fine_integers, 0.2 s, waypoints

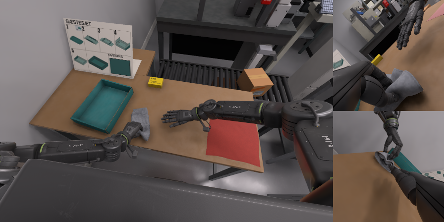R 437 -4 815, -2 24 -97, -6 97 24, 25, tips 47 87 63, 22 121 81, 3 129 86, -15 122 81, -34 104 70. L 365 179 833, 28 -8 -96, -93 23 -29, 8, tips 14 -26 106, 18 -47 107, 3 -47 106, -11 -45 102, -23 -40 92. Base. Head 8 59. Camera 120 11 1472, 51 7 -86, 14 -99 0
43700,-436,81543,1005,-31058,-3744,2526,4659,8705,6301,2212,12078,8121,343,12905,8572,-1456,12218,8128,-3367,10446,7029,36453,17944,83350,-18121,23245,-3507,793,1383,-2638,10561,1810,-4709,10651,318,-4674,10606,-1089,-4502,10238,-2316,-4050,9177,0,0,0,1449,10270

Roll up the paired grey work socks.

43695,-461,81546,1005,-31057,-3750,2463,4708,8706,6265,2215,12072,8130,343,12838,8540,-1450,12213,8135,-3417,10445,6966,36717,18013,84136,-19593,23778,-1417,0,1254,-3285,10416,1776,-4208,10473,377,-4429,10466,-1027,-4404,10197,-2266,-4100,9169,2,-16,0,1449,10270
